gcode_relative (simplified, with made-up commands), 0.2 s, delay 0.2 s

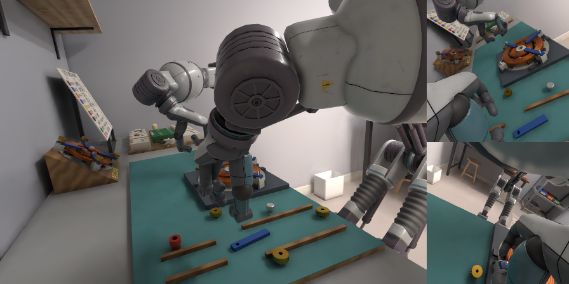R 741 -120 91, -1 0 -100, -98 19 1, 18, tips 24 31 133, 25 86 135, 9 54 93. L 798 278 92, 0 0 -100, -18 98 0, 11, tips 25 -36 133, 26 -81 135, 9 -54 93. Base. Camera 923 626 313, -30 -92 -25, -94 33 -9

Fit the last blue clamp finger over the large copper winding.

T1 G91 G1 X0.0 Y0.0 Z0.0 A0.0 B0.0 C0.0 S18.3
T2 G91 G1 X-14.7 Y-2.5 Z-22.1 A1.7 B0.0 C-0.5 S11.2
